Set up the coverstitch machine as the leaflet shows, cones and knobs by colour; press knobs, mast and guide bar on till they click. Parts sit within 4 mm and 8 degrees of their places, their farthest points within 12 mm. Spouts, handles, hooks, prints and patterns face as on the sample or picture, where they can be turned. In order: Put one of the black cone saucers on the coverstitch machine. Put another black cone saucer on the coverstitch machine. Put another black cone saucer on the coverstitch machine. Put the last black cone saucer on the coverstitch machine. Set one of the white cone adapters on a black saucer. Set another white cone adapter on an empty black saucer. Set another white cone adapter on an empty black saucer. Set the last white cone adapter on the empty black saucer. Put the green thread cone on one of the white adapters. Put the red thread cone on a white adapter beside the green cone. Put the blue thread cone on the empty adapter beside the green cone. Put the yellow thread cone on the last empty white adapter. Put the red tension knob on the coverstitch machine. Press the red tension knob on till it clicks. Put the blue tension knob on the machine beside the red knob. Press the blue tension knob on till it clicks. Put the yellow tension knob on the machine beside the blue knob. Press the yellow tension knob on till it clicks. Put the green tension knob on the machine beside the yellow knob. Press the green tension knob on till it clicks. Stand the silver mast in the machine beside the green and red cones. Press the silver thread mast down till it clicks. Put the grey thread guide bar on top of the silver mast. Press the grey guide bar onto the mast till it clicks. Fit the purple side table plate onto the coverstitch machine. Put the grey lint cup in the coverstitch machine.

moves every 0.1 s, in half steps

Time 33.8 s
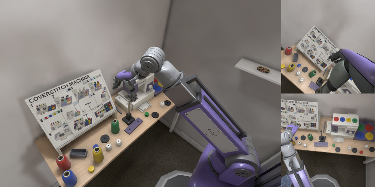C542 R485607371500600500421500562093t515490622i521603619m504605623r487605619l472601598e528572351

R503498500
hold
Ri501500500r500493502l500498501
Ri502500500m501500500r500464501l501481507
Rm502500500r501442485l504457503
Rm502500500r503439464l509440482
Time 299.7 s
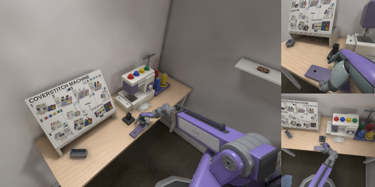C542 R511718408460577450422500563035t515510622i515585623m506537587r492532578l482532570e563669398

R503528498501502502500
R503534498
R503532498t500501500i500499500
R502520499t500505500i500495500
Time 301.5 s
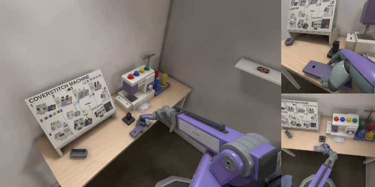C542 R512721408459577451423500563022t515517622i514574623m507533577r492529570l484530560e564673397

R500496500498500501500m500499496r500499496
Rm500499496r500499496l500500498
Rm500500496r500499496
R501486502500502500500
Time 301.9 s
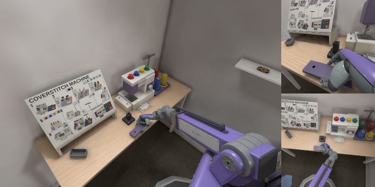C542 R511721408459576450423500563022t515517622i514575623m507532572r492528566l484530558e564673397

R501466504500504500500m500501498r500500497l500501499
R500442516501512502500
R498428532502522503500
R493424546505532503500
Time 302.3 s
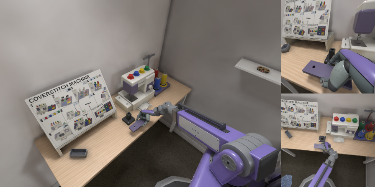C542 R511709412453576456430498571022t515517622i514575623m507533571r492528565l483531556e565665396

R489430554505536503500t501530491m500500499r499501498
R485440555505536503500
R480448556504536505500
R475454555505538503500
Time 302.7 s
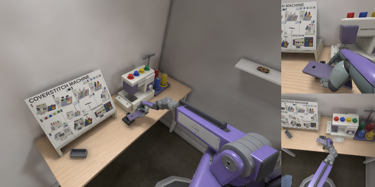C542 R507698424443576470449495586022t514517622i514575623m507533570r492529564l483531556e563655395

R471462551505538503500
R469466545507538502500
R470470539506538501500
R469472535506538501500
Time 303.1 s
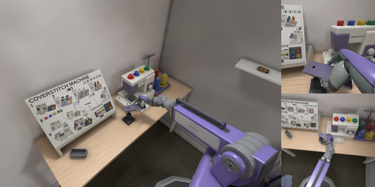C542 R501692433437577488472491595022t514517622i514575623m507533570r492529564l483531556e556651393

R469472529506538501500
R470476523506538501500
R472478519506538501500
R474482515506536501500
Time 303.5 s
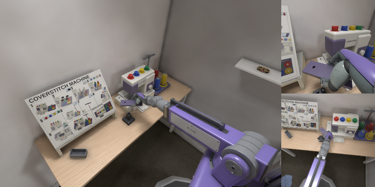C542 R495687438437577507496488599022t514517622i514575623m507533570r492529564l483531556e546648389

R473488511506534501500
R473496511506534501500
R473506511507536499500
R471512512507536499500
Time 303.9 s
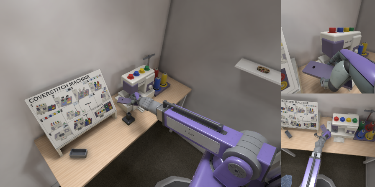C542 R490688441440577524519484597022t514517622i514575623m507533570r492529564l483531556e535648385

R467516513510536500500
R465520517510536500500
R462526520509536498500
R463528524506536498500
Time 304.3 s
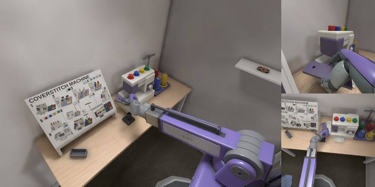C542 R483692445449575541541479589022t514517622i514575623m507533570r492529564l483531556e520654383

R463528531506536498500
R469526542506534498500
R480522552508532497500
R489520554505530496500
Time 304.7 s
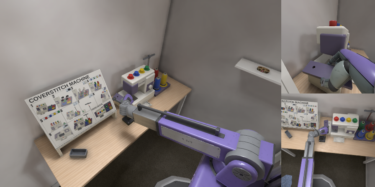C542 R478697454461574555559474576022t514517622i514575623m507533570r492529564l483531556e504661388

R496520547505522496500
R500522536503516498500
R503526523502510499500
R503522513
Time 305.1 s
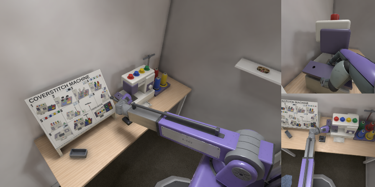C542 R477702461468574560566472569022t514517622i514575623m507533570r492529564l483531556e496666395

R504512505
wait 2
R502498499
hold
R503502500
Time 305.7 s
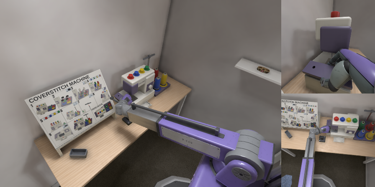C542 R478703461468574560566472569022t514517622i514575623m507533570r492529564l483531556e496668395

R504506502497500502500
R504510502
R503510500t503526493i504474495
R503508500t501511498i502489499r500500499
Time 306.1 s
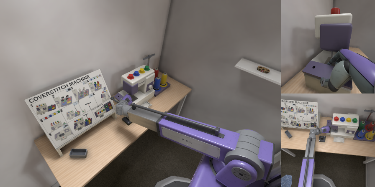C542 R478705461468574559567474570022t514517622i514575623m507533570r492529564l483531556e497669396

R501506502t500499500i500500499r500500501l499500500
Ri499500500r499500500l499500500
Rt500499500r500500499l501500500
Rt500499500i500499500r500500499l501500500
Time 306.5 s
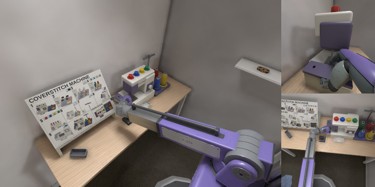C542 R478706461468574559567474570025t514515622i514578623m507533570r491529565l482531556e496670396

R502498499t500498500i500501500
Rt500494500i501505500m500500503r500500503l500500502
Rt500496500i501506500m500501508l500500508
Rt501499500m500501512r500501509l500500506
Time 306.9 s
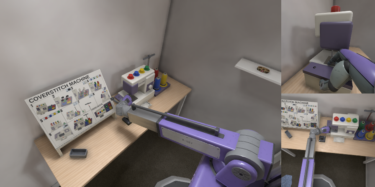C542 R478706461468574559567474570032t514510622i514582623m507533573r492529567l483531558e496670396

R503498500i501501500m500502511l500501507
Rm499503508l500500503
Rt500501500i500499500m499503505r499502505l500501507
Rm500502503
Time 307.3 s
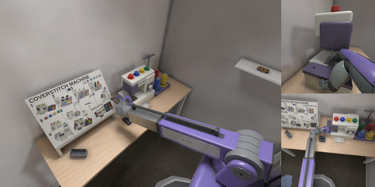C542 R478706461468574559567474570032t515512622i515583623m506535584r492530574l482531565e497670396

Rm500501502l500501502
Rr500500501l500501502
R503494498l500501502
R503484498
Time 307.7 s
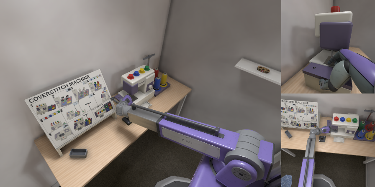C542 R478706461468574559567474570032t515512622i515582623m506536586r491531578l482532569e497670396

R503474495498500501500
R503470490l500500501
R505470481497496500500
R507470467495492497500l500500501
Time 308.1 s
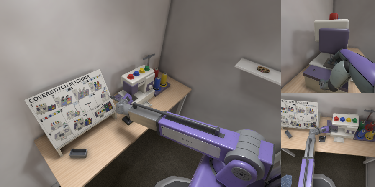C542 R478701459467575557566475571032t515512622i515582623m506536586r491531578l482532570e498665394

R508468448491488495500
R507470428489486493500
R504474418489484493500
R500480426489484493500
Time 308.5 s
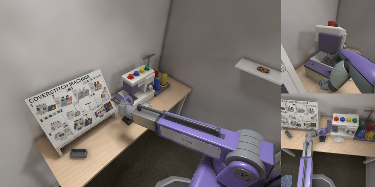C542 R479696445465580549557477579032t515512622i515582623m506536586r491531578l482532570e502657384

R497486444491488495500
R498492471
hold
hold
hold
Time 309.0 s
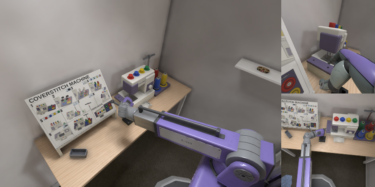C542 R479695439465582545554478581032t515512622i515582623m506536586r491531578l482532570e504654379

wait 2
Rt500498500i501503500m500501503
Rt500493501i502509499m499510517
Rt500485501i505515498m498528531
Rt500481500i506517497m498557532
Rt500485499i506513497m500556520
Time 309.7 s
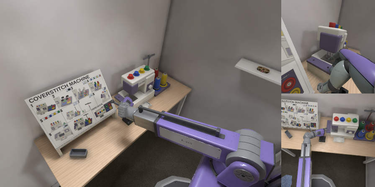C542 R479695439465582545554478581066t515499623i520597621m503564617r491531578l482532570e504654379

Ri504507498m503538505
Rm502519499
hold
R502498499t500501500i500499500m500498500
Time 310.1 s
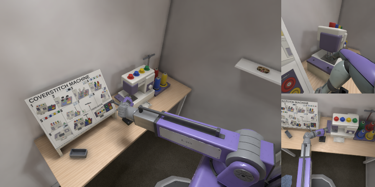C542 R479695439465582545554478581093t515491622i524604619m506604623r491531578l482532570e504654379

R495498484499496498500t500505500i500496501m500492500
R486498466495494497500t500508500i500493502m500489500
R473498440492490493500t500510500i500491503m500489500
R463498420490486490500t500511500m500489500
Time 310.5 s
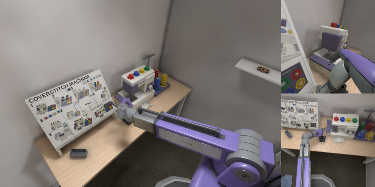C542 R476695433465584541550479584082t515498622i523597621m506594623r491531578l482532570e503653375

R450500407487482487500t500511500i500493502m500489500
R443504405487480487500t500511500i500492501m500489500
R438506409487482487500t500509500i500490501m500489500
R435508411487482487500t500507500i500490500m500488500
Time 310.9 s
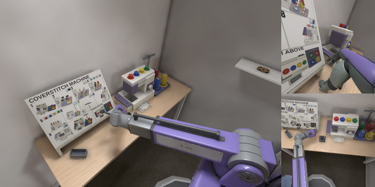C542 R465696414469590531538482591057t515511622i523587623m506580623r491531578l482532570e496651362

R434508412487480487500t500505500i500490500m500488500
R432510411488480484500t500505500i500489500m500489500
R434510412489480486500t500506500i500489500m500495500
R432512413489480486500t500507500i500489500m500495500
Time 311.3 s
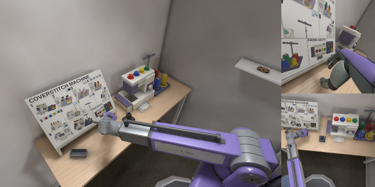C542 R452698397475595521525486596037t515518622i523573623m506567623r491531578l482532570e485649351

R432512413490480485500t500508500i500494500
R434510412490480485500t500508500i500494500
R434510412490480485500t500505500
R434512412492480483500t500505500
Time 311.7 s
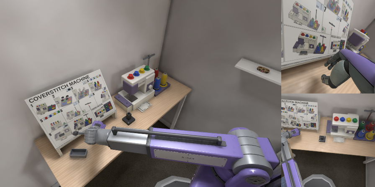C542 R439701379483598512510490599023t515526622i523565623m506564623r491531578l482532570e472649340

R434514412492480483500t500502500i500498500m500499500
R432516411492480483500t501511497i500494499m500495498r500500498l501500499
R434520412495480484500t500503500i500499500m501500500r500500499l500500501
R439526419495480484500i500501500
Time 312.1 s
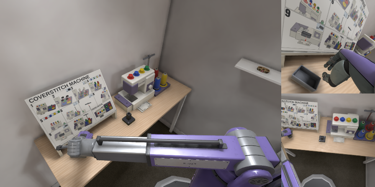C542 R426704361494600507496493600012t516534621i523561623m506561622r491531578l482532569e459651328

R453532437496484488500m500503501
R473538463497490492500
R489528483
hold
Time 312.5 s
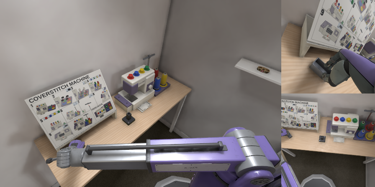C542 R419711352500600505488495599017t515531622i523563623m506564623r491531578l482532570e451656321

R503500500
hold
hold
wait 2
R501498502
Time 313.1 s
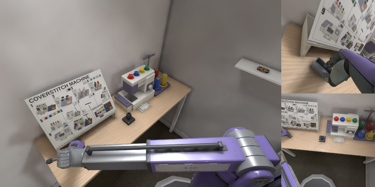C542 R419712352500600505488495599017t515531622i523563623m506564623r491531578l482532570e451656321

hold
R501496502
hold
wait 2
R500514503
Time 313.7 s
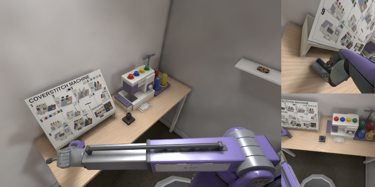C542 R419711352500600505488495599017t515531622i523563623m506564623r491531578l482532570e451656321

R498528504
R500534503
R501530502t500503500i500497500m500498500
R503520500t500507500i500494499m500495500
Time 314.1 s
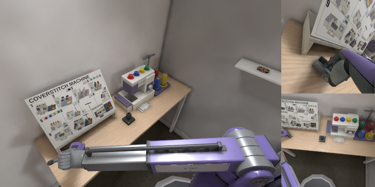C542 R419717352500600505488495599016t515532622i523563623m506563623r491531578l482532570e450662322

R503510500
Rt500506500i500495499m500495500
Rt500505500i500496499m500495500
Rt500505500i500496499m500495500
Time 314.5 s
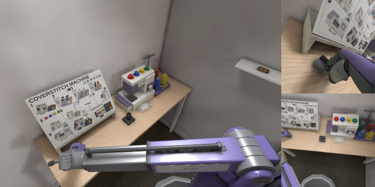C542 R419719352500600505488495599003t515539623i524556622m506557623r491531578l482532570e450663322

Rt500500499i500501500m500495500
Rt500504498i500499500m500499499
Rt501510496i499496499m500497498r500499498l501500499
Rt502516494i499493498m500495497r500499496l502499496
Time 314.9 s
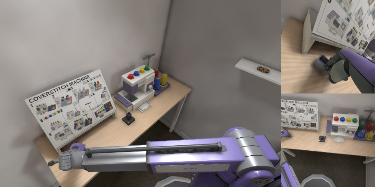C542 R419719352500600505488495599000t515540622i524556622m506555623r491531578l482532570e450663322

R501488502t502516493i498492497m500493496
R504468502m499492496r500499496l502499496
R516454508498498501500r500499496l501499496
R535448516501494502500r500499496l501499496
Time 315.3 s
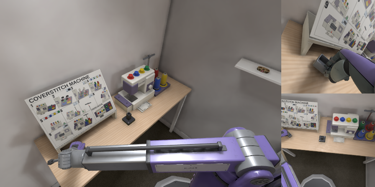C542 R420715353500600504488496599000t515542622i523556621m506555622r491530574l483531565e452659322

R559452533501490502500t502514494r500499496l501499496
R580458549501486502500r500499496l501500497
R592462565501484502500r500499496l501500497
R595464573501482502500r500499496
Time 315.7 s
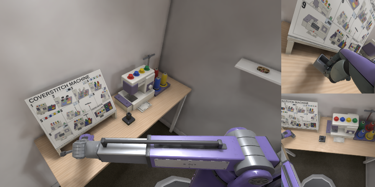C542 R433706362498600505479495598000t515542622i523556621m506555622r492529569l484530560e468652330

R592466578503482500500r500499496l500501498
R587468582504482502500
R585470583504484502500
R587472585502484503500r500500497l500500499
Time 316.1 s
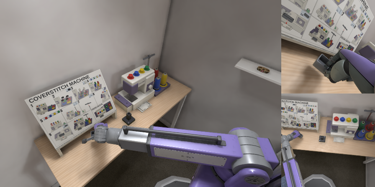C542 R450700377496600506468493594000t515542622i523555621m506555622r492528566l483531557e488646343

R586472587501482502500
R586474587501482502500
R585476586504482502500
R586478587504484502500
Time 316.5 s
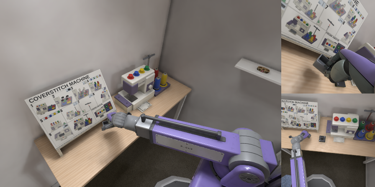C542 R466696394494600506456492590000t515542622i523555621m506555622r492528565l483531556e507642357

R585478589502484503500
R585480589501482502500
R586484587501482502500
R589488588502482503500
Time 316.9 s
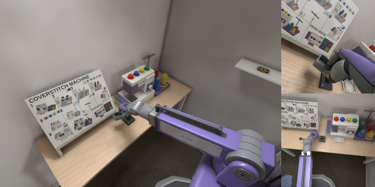C542 R482692411492600506446491584000t515542622i523555621m506555622r492528565l483531556e524640372

R591494586502484503500
R591500584504484502500
R591506584504482502500
R591512581502482503500
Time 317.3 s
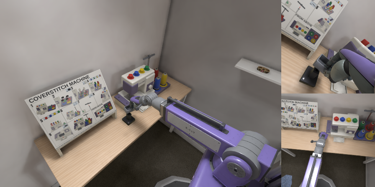C542 R500692428489599506437488577000t515542622i523555621m506555622r492528565l483531556e541640387

R592520578501482502500
R592528575501482502500t501513495r500501498
R586536577504482502500
R577542582502484503500
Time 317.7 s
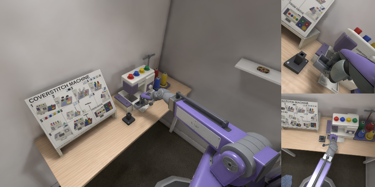C542 R517697443486599506428486568000t515541622i523555621m506555622r492528564l483531556e557645402

R564548582501486502500
R549548579501488502500
R531548562501490502500
R515544539
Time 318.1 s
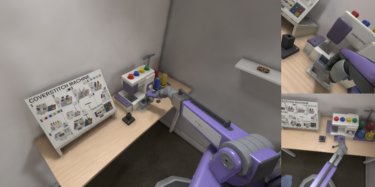C542 R527707458484599505423484562000t515541622i523555621m506555622r492528564l483531556e566654419

R506532518502498499500
R504516505
hold
R502498499500500500500
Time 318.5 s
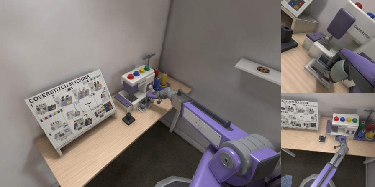C542 R528711461484599505422484561000t515541622i523555621m506555622r492528564l483531556e567658421

R499498498
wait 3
R499500498
hold
hold
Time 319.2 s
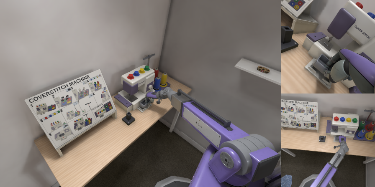C542 R527712461484599505422484561000t515541622i523555621m506555622r492528564l483531556e566658421

R500498497
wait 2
R500498500500502500500
R499500498500506500500
R499500498500508500500
